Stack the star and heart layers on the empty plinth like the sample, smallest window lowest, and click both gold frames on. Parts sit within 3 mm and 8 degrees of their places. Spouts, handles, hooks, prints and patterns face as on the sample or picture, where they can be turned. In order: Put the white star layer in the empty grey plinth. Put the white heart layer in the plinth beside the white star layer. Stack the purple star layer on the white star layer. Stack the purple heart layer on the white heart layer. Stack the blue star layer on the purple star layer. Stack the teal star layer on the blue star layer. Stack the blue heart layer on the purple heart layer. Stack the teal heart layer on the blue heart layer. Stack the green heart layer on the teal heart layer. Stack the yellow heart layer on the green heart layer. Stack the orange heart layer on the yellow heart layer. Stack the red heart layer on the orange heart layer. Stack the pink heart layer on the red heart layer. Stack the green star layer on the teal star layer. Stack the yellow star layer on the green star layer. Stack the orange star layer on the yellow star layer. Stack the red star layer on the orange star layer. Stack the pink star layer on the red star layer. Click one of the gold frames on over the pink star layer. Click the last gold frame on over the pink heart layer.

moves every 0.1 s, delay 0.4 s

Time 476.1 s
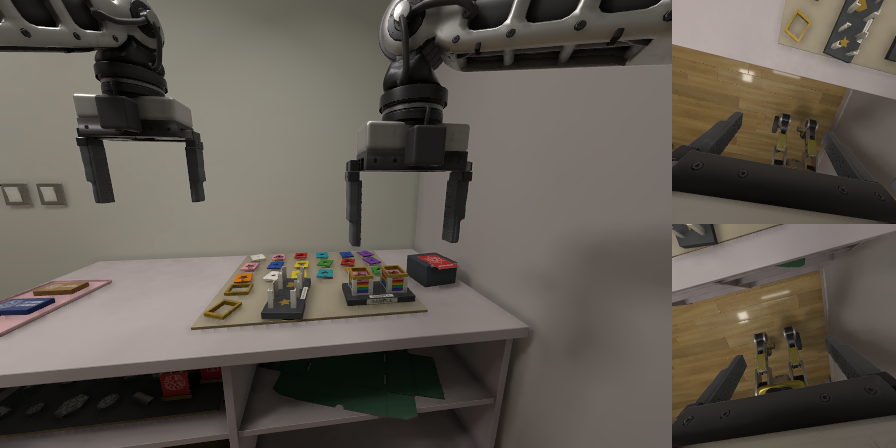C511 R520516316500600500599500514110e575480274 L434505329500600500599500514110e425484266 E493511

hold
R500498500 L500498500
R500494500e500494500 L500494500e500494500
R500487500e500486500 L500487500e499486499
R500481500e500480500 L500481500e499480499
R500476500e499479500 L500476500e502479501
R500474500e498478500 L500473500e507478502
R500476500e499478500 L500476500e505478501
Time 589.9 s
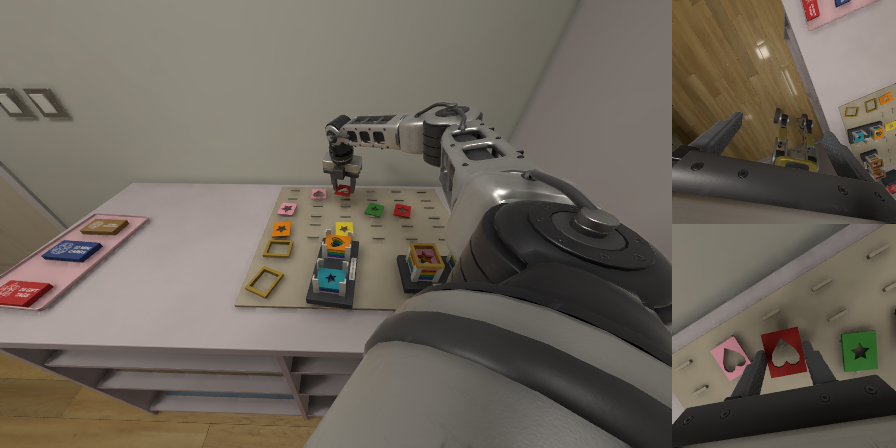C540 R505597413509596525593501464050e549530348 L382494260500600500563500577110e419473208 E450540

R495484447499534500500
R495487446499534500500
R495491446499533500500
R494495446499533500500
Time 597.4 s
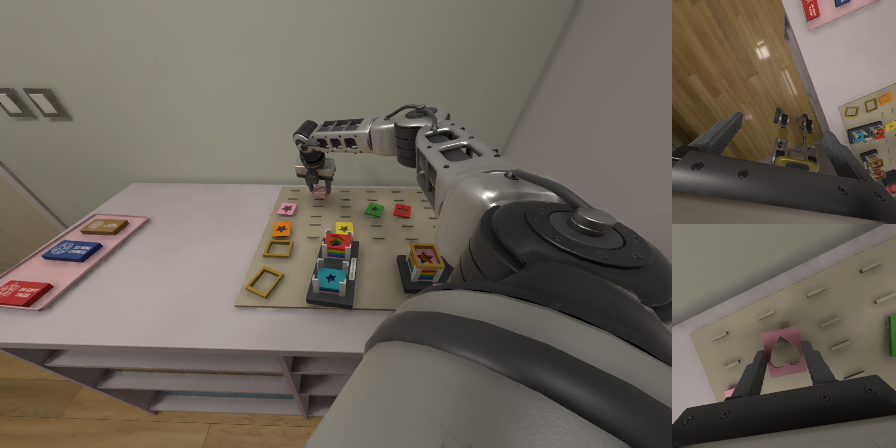C540 R486596411510593535596500473050e537531349 L382494260500600500563500577110e419473208 E450540

R511484448500536500500
R511488447500536500500
R511492446499536500500
R511496446499536500500
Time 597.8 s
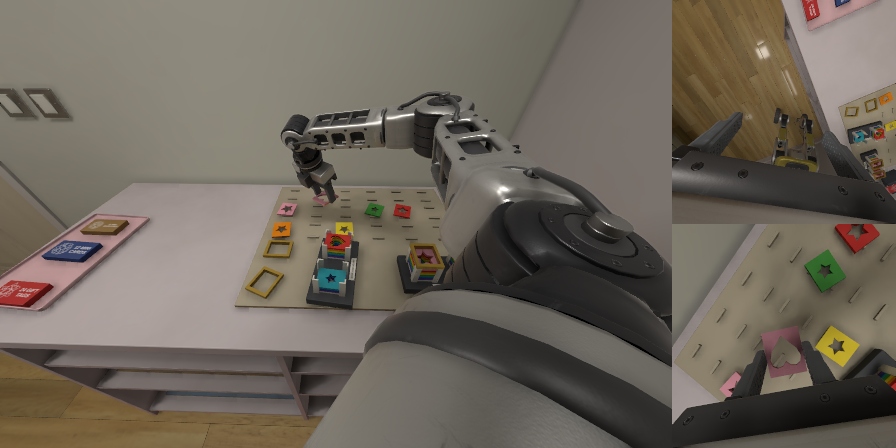C540 R491589390526593526570500429050e543527349 L382494260500600500563500577110e419473208 E450540

R510501448499534499500
R507509459499525499500
R504515474499515500500
R502514487499508500500
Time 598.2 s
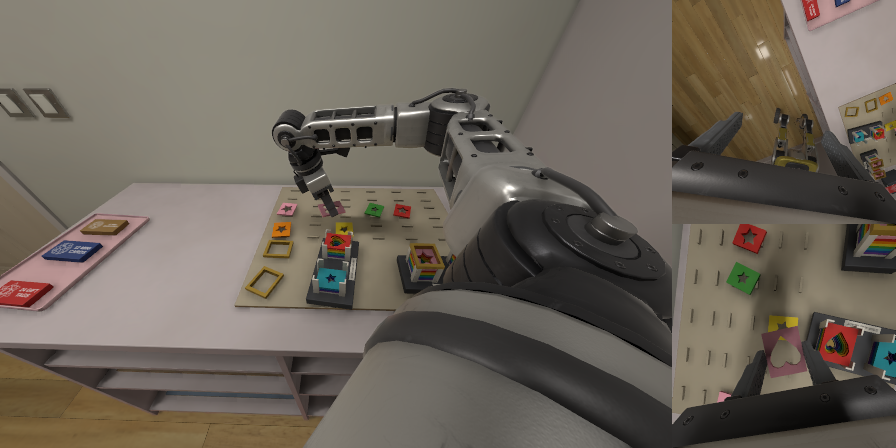C540 R496584368534593510525501403050e548526348 L382494260500600500563500577110e419473208 E450540

R501509495
R499504499499500500500
hold
hold
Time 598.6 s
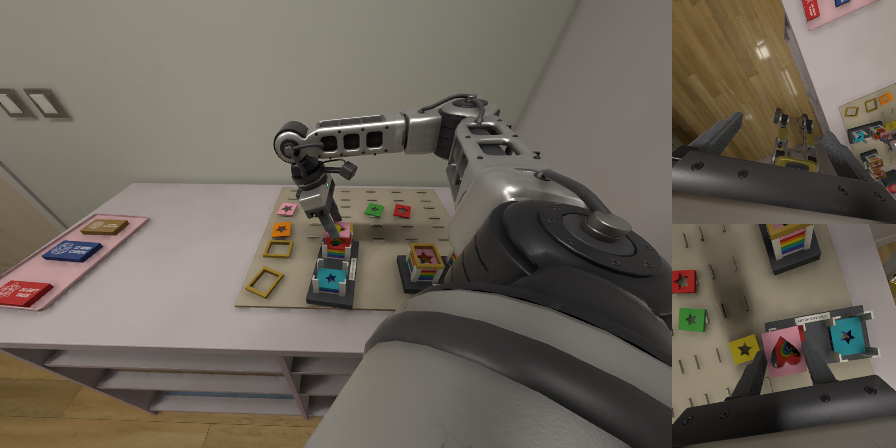C540 R500587351536593497489501401050e551528347 L382494260500600500563500577110e419473208 E450540

hold
R500502500e499498500
R500504500e499498500
R500505500e500499500
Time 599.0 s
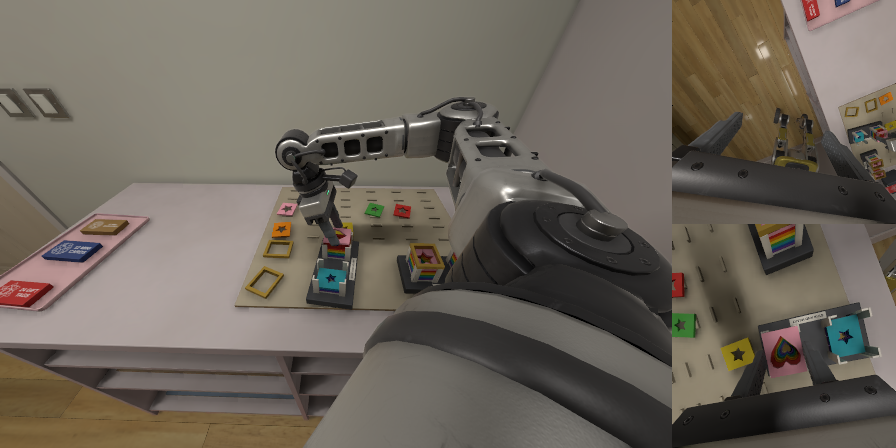C540 R500589350536593495486500401050e551529347 L382494260500600500563500577110e419473208 E450540

R500506500
R500507501
R500507500
R500504500
hold
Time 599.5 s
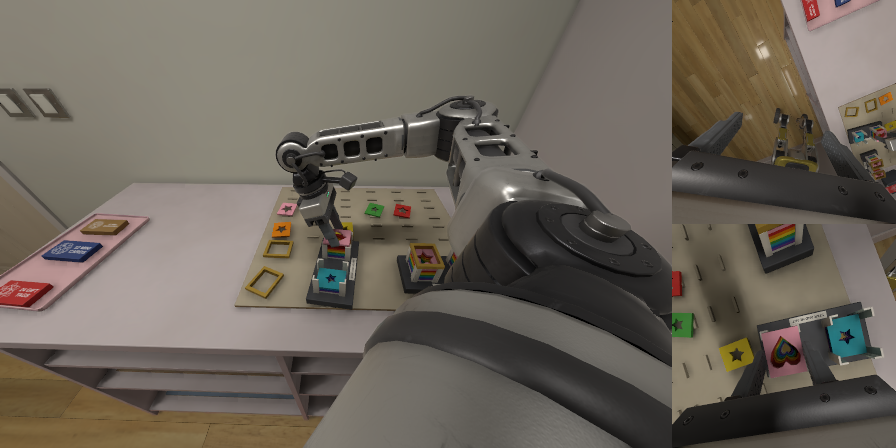C540 R500591350536593495486500401050e551528347 L382494260500600500563500577110e419473208 E450540

hold
R500501500500500500515
hold
R500500500
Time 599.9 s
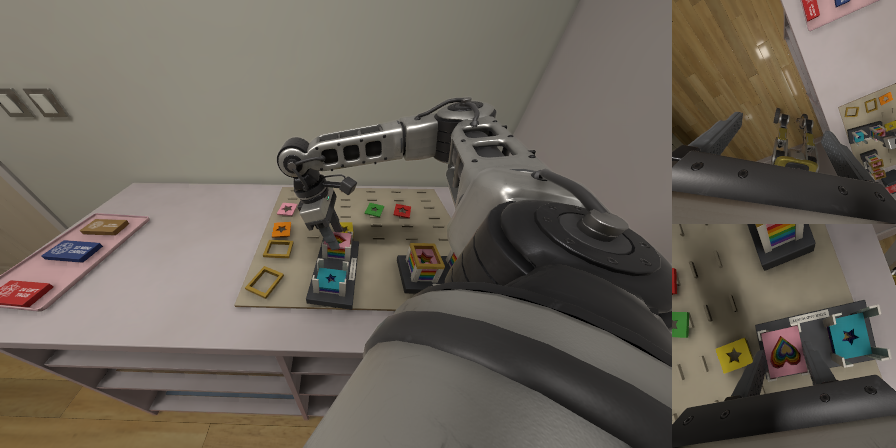C540 R500593350536593495486500401050e551529347 L382494260500600500563500577110e419473208 E450540

hold
hold
hold
R501486502500501501511
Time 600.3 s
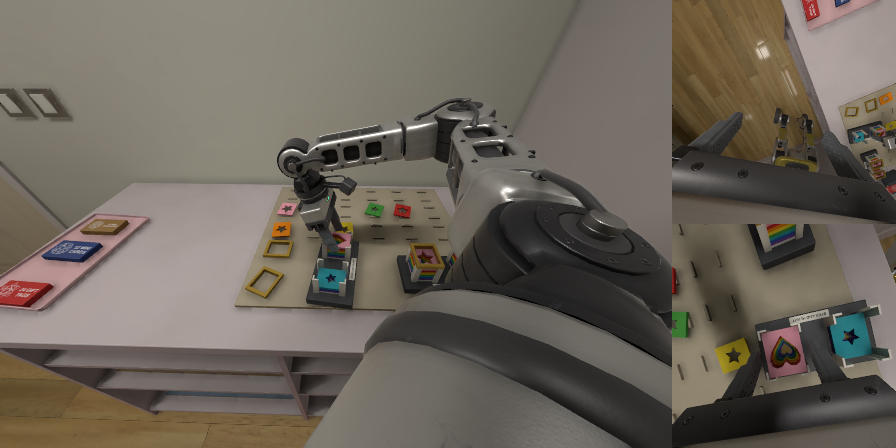C540 R500593350536593495486500401065e551529347 L382494260500600500563500577110e419473208 E450540

R504474507500501502500
R513476520501503505500
R522488534501506508500
R527498542502507509500
R528504543502506509500
R527509543503506509500
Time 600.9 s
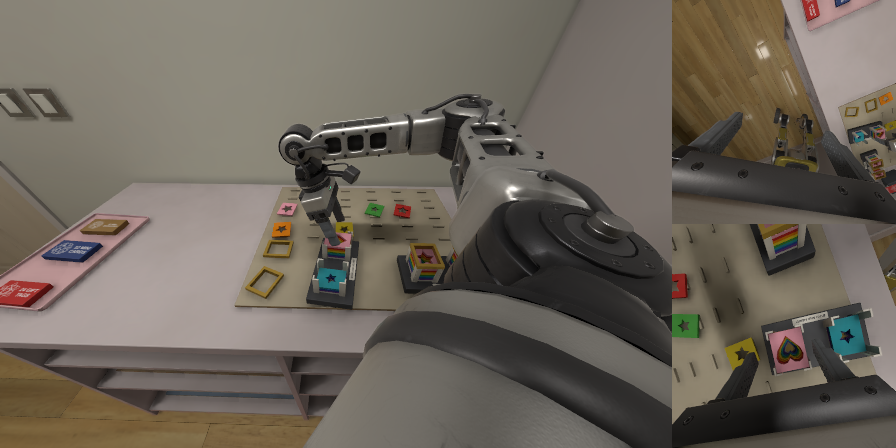C540 R501586352534594495485500401076e553528347 L382494260500600500563500577110e419473208 E450540

R527513543503506509500
R527516543503506508500
R526517542503506508500
R525518542503506508500
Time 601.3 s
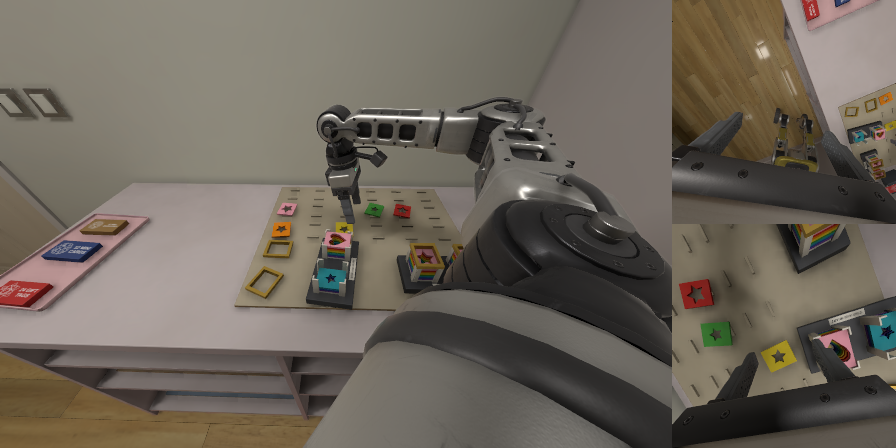C540 R512586370520598494476499403076e565528342 L382494260500600500563500577110e419473208 E450540

R525519540504506508500
R519519530503505506500
R511518518502503503500
R503513508
